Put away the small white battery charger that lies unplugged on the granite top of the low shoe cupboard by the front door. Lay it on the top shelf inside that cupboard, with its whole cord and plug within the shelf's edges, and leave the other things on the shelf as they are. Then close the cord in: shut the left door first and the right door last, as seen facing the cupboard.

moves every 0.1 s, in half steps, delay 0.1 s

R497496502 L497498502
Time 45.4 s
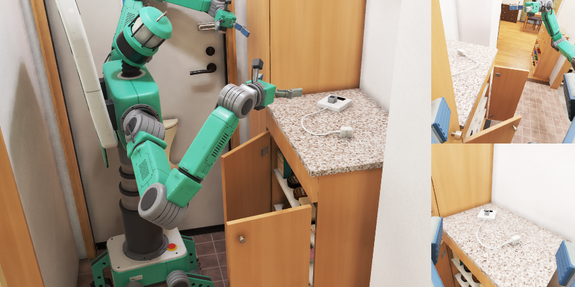C528 R544640603562513577576512436116e458692531 L514642755527524407413465466116e417609806

B499496498
B497486494
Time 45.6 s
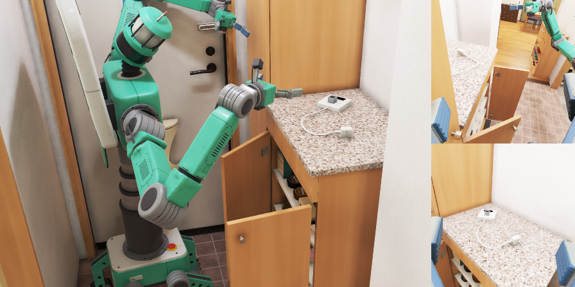C528 R544640603562513577576512436116e458692531 L514642755527524407413465466116e417609806

B495473489
B493460483
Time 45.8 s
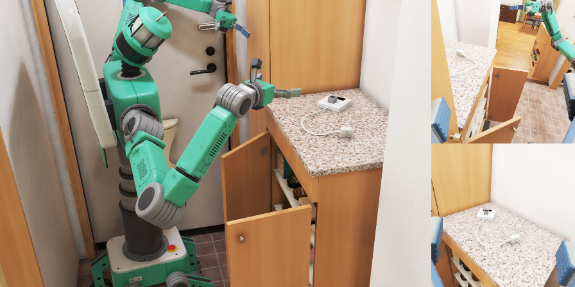C528 R543639600563513576576512435116e457692529 L515643752526523406412465467116e418609804

B490450478
B488443475
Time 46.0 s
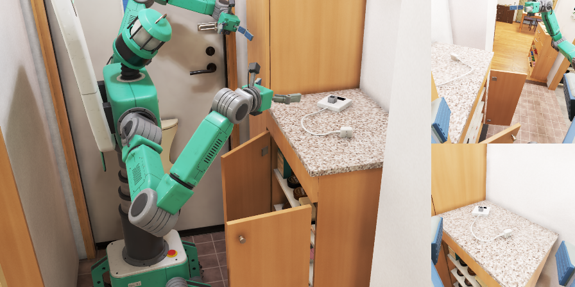C528 R542639591565513575574511434116e454693520 L517643744524523406412465469116e422609795

L499494487 B487440474
B488441473
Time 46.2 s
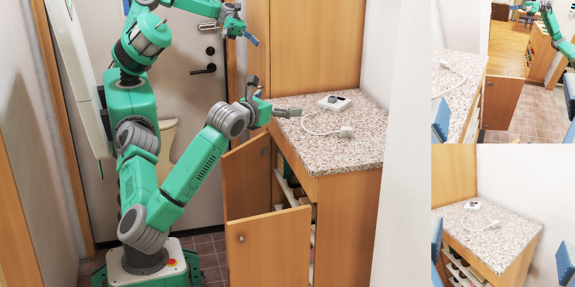C528 R540640566568513572571512430116e449693505 L522642719519524405410465473116e428608781

B488444474
B489450477
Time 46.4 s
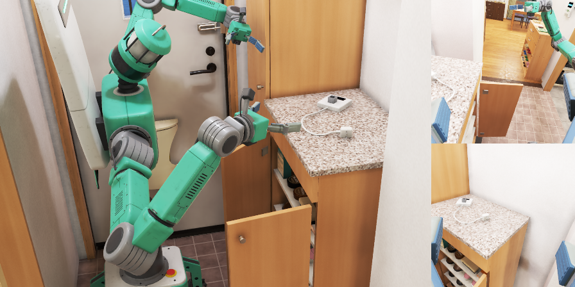C528 R536640546571512569568513428116e443693490 L525642700515525404409465477116e433608767

B491458481
B494469485
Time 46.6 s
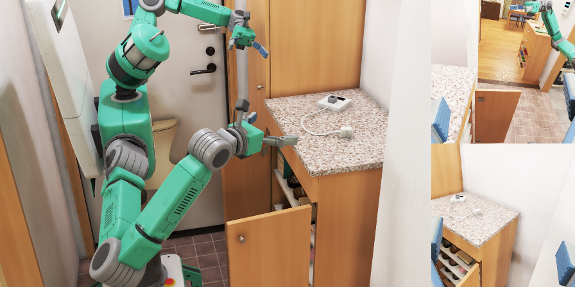C528 R533640531573512567566513426116e438692478 L526642686512525404408465480116e437609755

B496481491
hold
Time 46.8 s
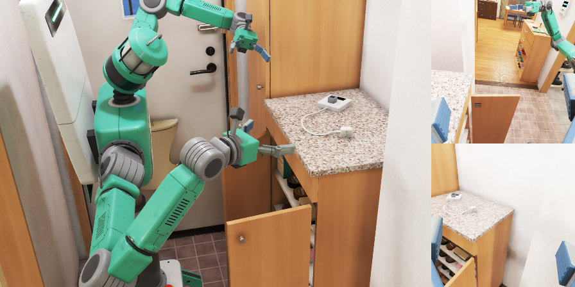C528 R530640522575512565564513424116e434692469 L527642677510525404408465481116e439609748

hold
hold
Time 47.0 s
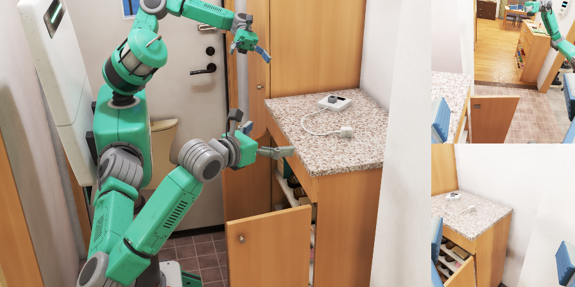C528 R530640521575512565564512424116e433691467 L527642676510525404408465482116e440609746

hold
hold
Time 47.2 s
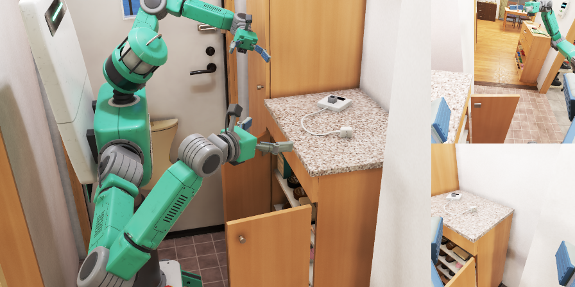C528 R530639525575513565564512424116e433691468 L527643680510524403408465482116e439609747

hold
hold
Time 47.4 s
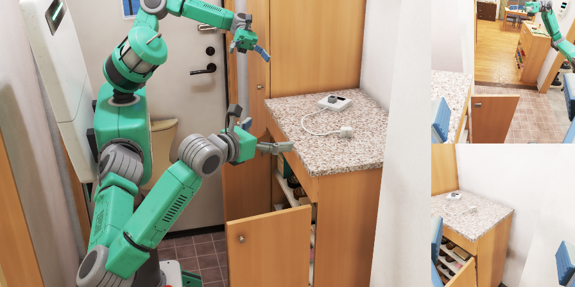C528 R530639525575513565564512424116e433692468 L527642679510524403408465482116e440609746

hold
hold
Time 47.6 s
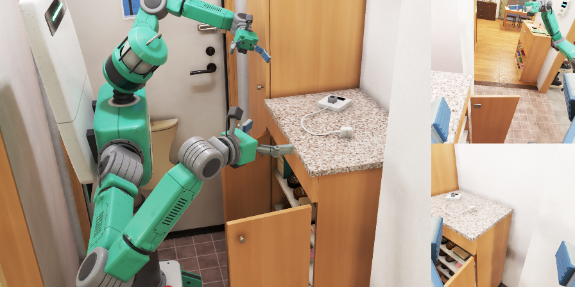C528 R530640522575512565564512424116e433692468 L527642677510524404408465482116e440609745

hold
R508506528498504501500 L510506508501490497500 B500500500
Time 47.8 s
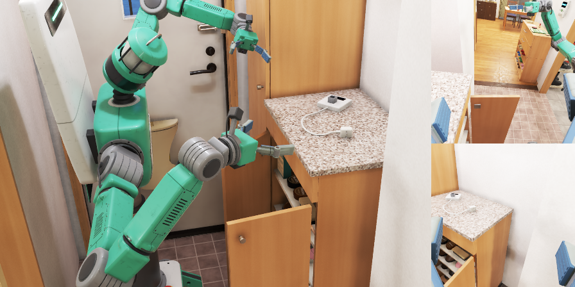C528 R530640523575513565564512424116e433692467 L527642677510524404408465482116e440609745

R521516553497510502500 L525514513502478496500
R533524572495514503500 L538522519502470496500
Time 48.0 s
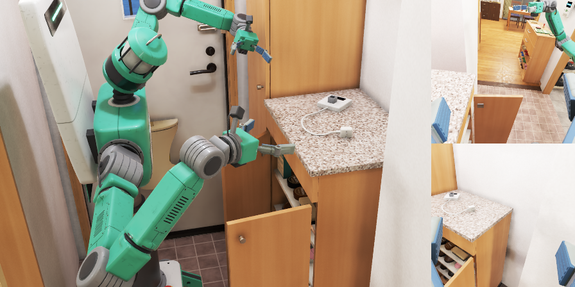C528 R532641526576514563562512423116e433692467 L529643678515525404409466477116e440609745

R540528579495514503500 L544526522503466493500
R543530584497514502500 L548528524503464493500
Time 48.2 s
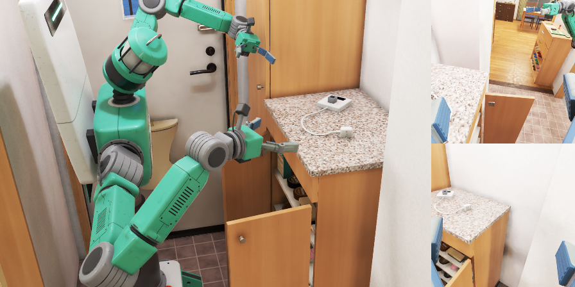C528 R536644534579516559558511419116e435688467 L533646680527525407412468466116e439608746

R541530585497516502494 L548528524504464495494
R540530583495516503500 L547528523506464494500
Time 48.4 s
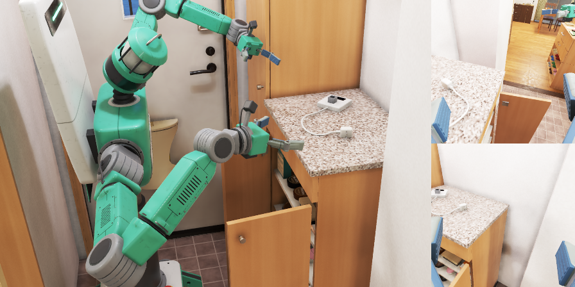C528 R540647541581517556554511417116e440684468 L538649682536525410415470457116e438609747

R542530582495516503490 L549526522506464494489
R543530581497516502500 L549526522504464495500
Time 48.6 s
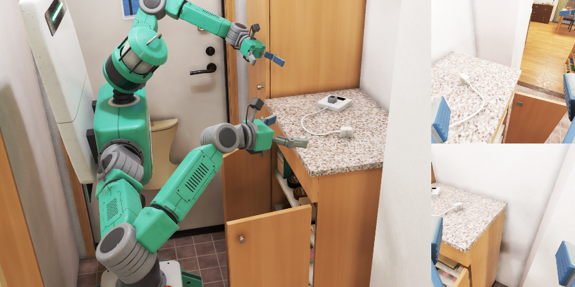C528 R546652552585520549548510413116e446678469 L545653684551526418423473443116e439609747

R542530582497516502489 L550526523505464497486
R542528582497516502500 L548526524507462496500
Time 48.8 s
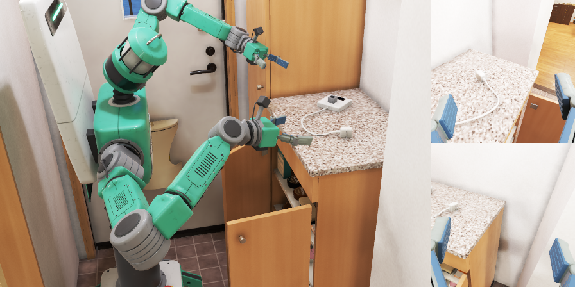C528 R551655560587521544543509410103e454671471 L551656686562527426430475432101e440611748

R540528579497516502496 L546526521506464494495
R531522565497514502500 L537524515503472498500
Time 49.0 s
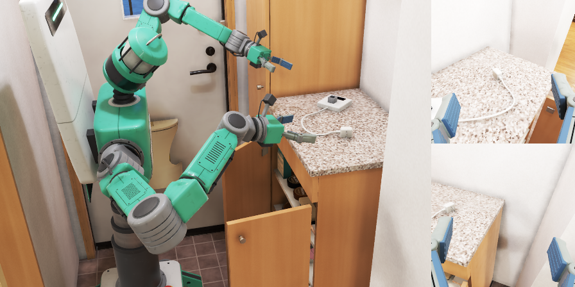C528 R556659569590523538537508408099e463664476 L556659688572527437440479423096e442613751

R524516551497510502500 L525520513504480500500
R519512542499508503500e550482539 L518512517503482498500
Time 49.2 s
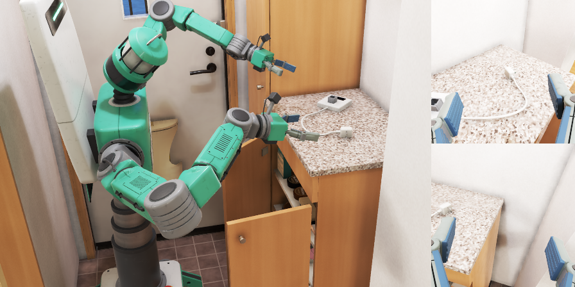C528 R559661574591524534534508406099e471659481 L560662689577528442446479418095e446623759

R520514544499508503495e552486543 L523508526502478496495
R528518556497512502500 L533514519505474497500
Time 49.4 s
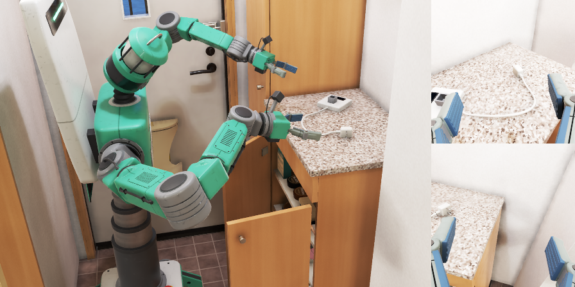C528 R562663581592525531530508405095e477657485 L563664692582529450454481413091e450638769

R537526571497514502497 L545522519505468497495
R543532581498514504500 L550526523505464497500
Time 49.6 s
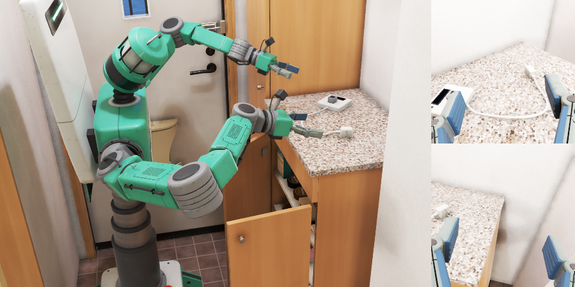C528 R566666587593526526525507403091e484655491 L567666694587529460463484409086e454644770

R543532581496516505495 L549528522505464497495
R541530581495516503500 L546526521505464497500
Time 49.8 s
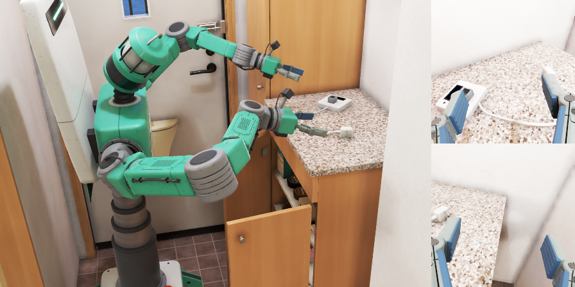C528 R572670596594528521520506402087e492652501 L573670696592529472475486404081e459648769

R538528580497516502496 L543526520506464499495
R540530579497516502500 L543528520507464500500
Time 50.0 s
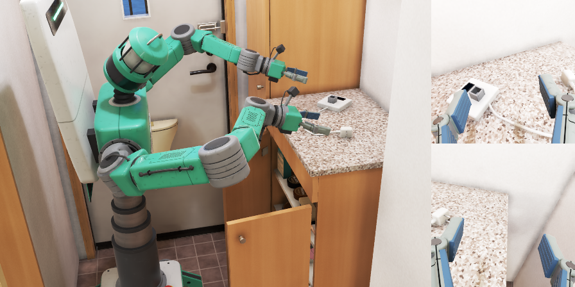C528 R576674605594530514514505401082e500650513 L578673698595529485488488401076e464650766

R541530578498514504496 L545526519507464500495
R542530580498514504500 L546526521507464500500
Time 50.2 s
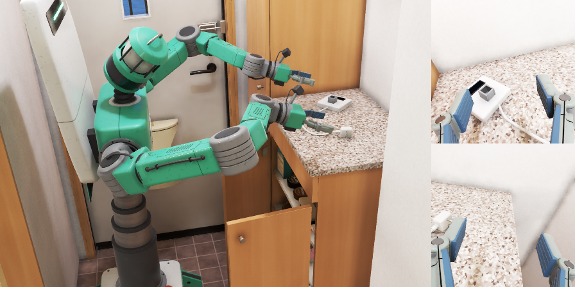C528 R581677614595531508508504400078e506649525 L583676701596529499502490400071e469651761

R541530578498514504497 L545528519507464500495
R540530579498514504500 L545528519507464500500
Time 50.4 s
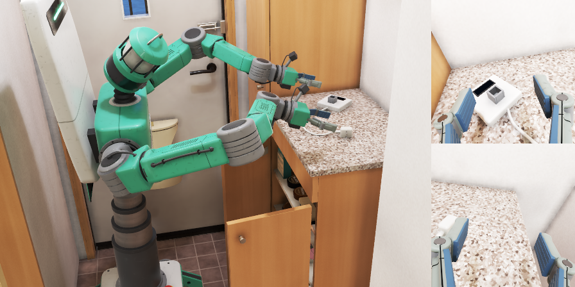C528 R587681622594533503502503400075e510650537 L589679703595529513515493401066e474651755

R541528578497514502500 L545528519507464500500
R540528576497514502500 L543526520507466503500
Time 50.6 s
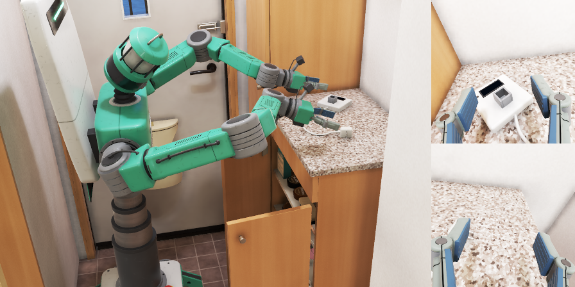C528 R591685631594534497496502400075e513652549 L594683705592529526528495404065e480652749

R538528568498514504500 L539524518505468504500
R530522556499510503500 L530518514506472501500
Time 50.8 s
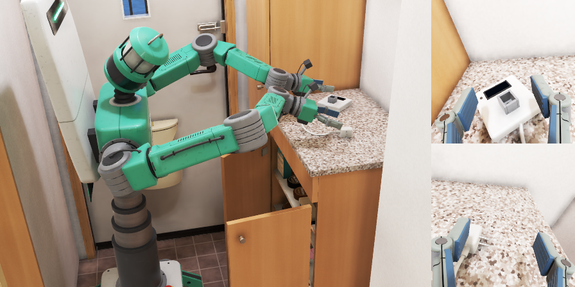C528 R596688640593535492491500400075e515655563 L599686708588529538540498408065e485654741

R521514541498506501500 L521514508506480501500
R512504519500504500500 L511504503503490501500
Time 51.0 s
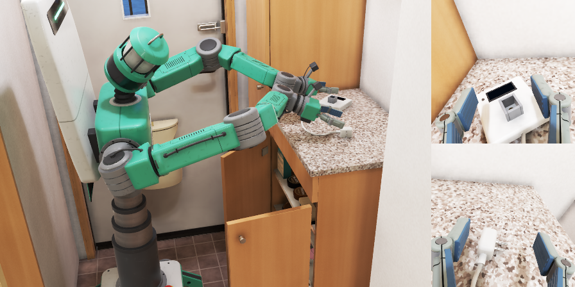C528 R600691646592536488487500401075e514659573 L603689709583529547549499413065e489657735

hold
hold
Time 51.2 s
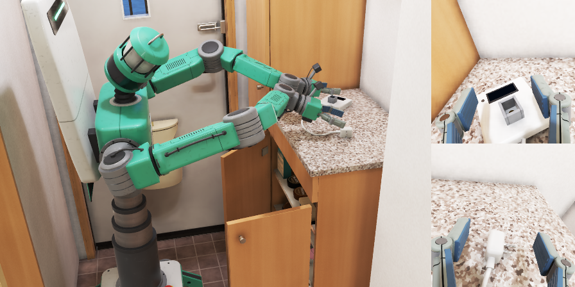C528 R601692648592536486485500401075e514661578 L604689710582529549552500414065e491658731

L495494496500500500500
hold
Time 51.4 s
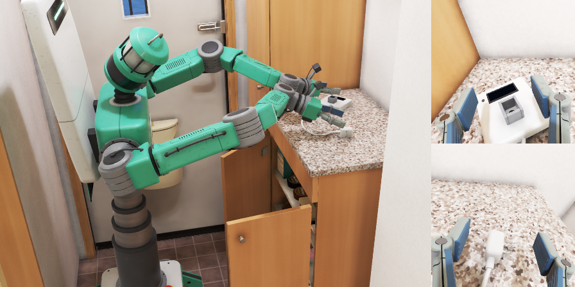C528 R601691647592536487486500401075e514661578 L604689710582529549551500414064e491658731

hold
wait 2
R495494496 L498494497
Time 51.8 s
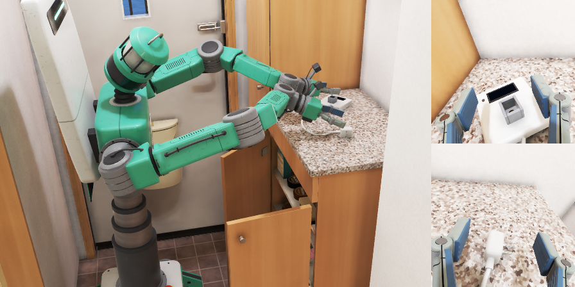C528 R601691647592536487486500401075e514661578 L604689710582529549552500414064e490658731

hold
R497494495
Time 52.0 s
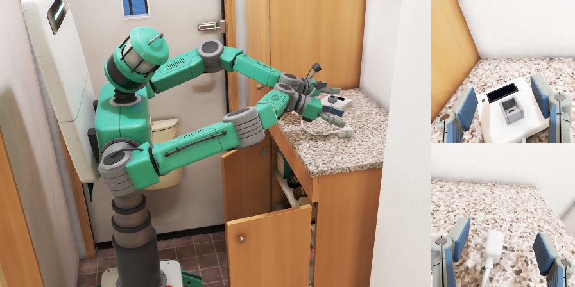C528 R601691647592536487486500401075e514660578 L604689710582529549552500414064e490658731

hold
hold
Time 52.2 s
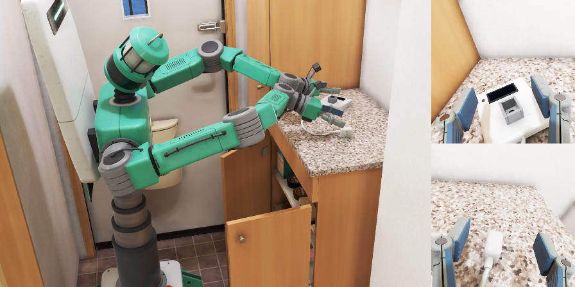C528 R600691647592536487486500401075e514660578 L604689709582529549552500414065e490658731

R508510495499502494500 L507508503504496495500
R519522493498506489500 L516520507506490491500
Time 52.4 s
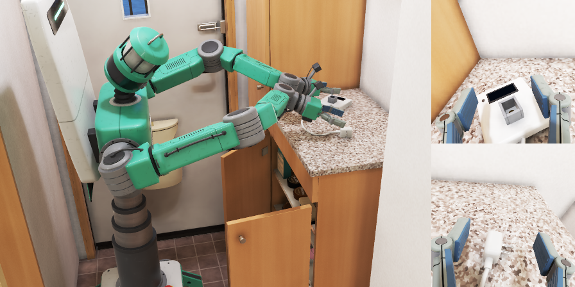C528 R601691647592536487486500401075e514660577 L604689710582528550552500414064e490658731

R522532493498506489500 L518530506506490491500
R515530493499504491500 L512528504505494492500
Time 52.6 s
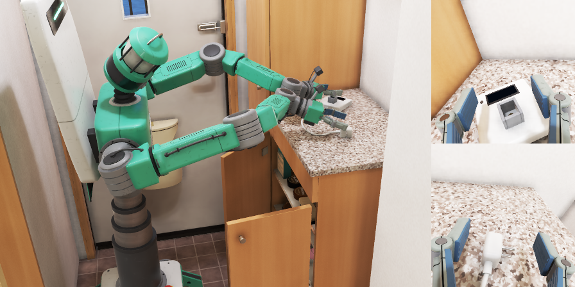C528 R603695646593532484483499401075e514663579 L606692711581525554555500417064e492660728

R504526495 L504522502
R501522494501502497500 L500520500502498496500
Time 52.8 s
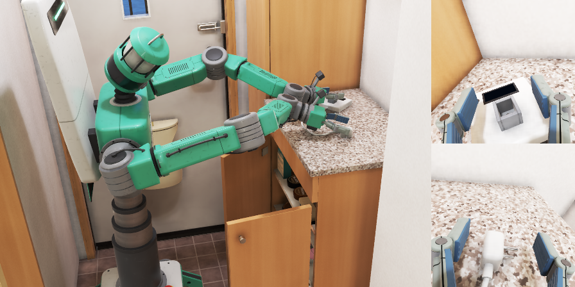C528 R605698646594529483482500402075e514665581 L608696711580522555557500418065e494663726

R502518496501502497500 L500518500
R501516497 L501514497
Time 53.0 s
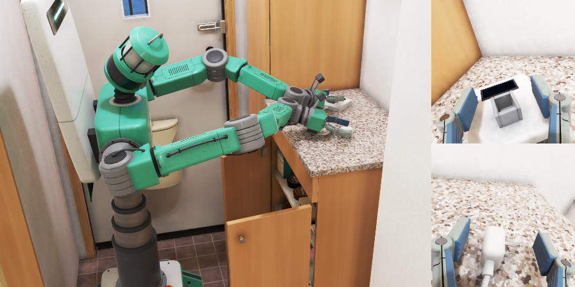C528 R605701646594528482481500402075e514667581 L608698711580521556557500418065e494665725

L499504498
L496498498
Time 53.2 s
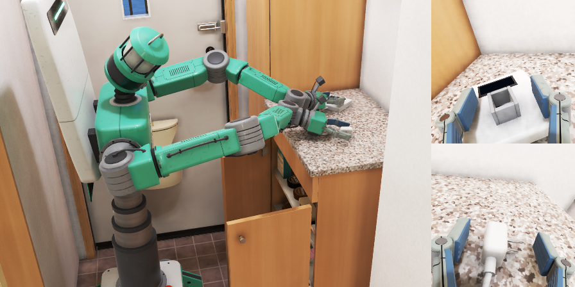C528 R606703646594528482481500402075e514669582 L608700711580520556557500418065e495666725

R496496498500500500460 L497496499500500500460
R498498497500500500460 L497496499500500500460
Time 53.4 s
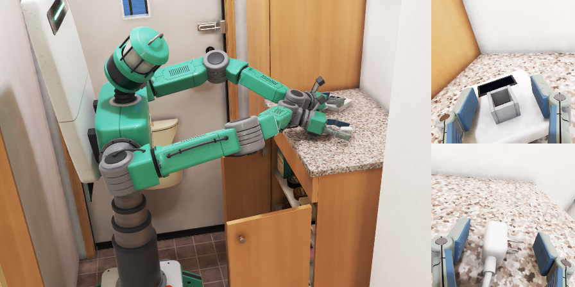C528 R606703646594528482481500402075e515669582 L608700711580520556557500418065e495666725

R498498497500500500460 L496496498500500500460
hold
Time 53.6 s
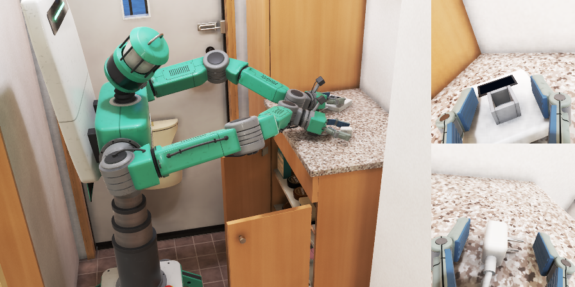C528 R606703646594528482481500402075e515669582 L608700712580521556557500418064e495666725

L497496499500500500460
R498496497500500500460 L499496498500500500470
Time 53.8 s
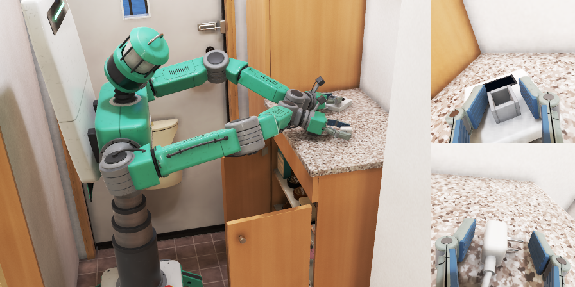C528 R606703646594528482481500402052e515669582 L608700711580521556557500418028e495666725

R498496497500500500474
hold
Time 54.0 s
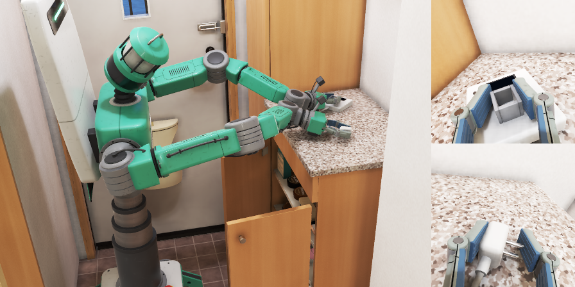C528 R606703646594528482481500402038e515669582 L608700712580521556557500418027e495666725

hold
hold
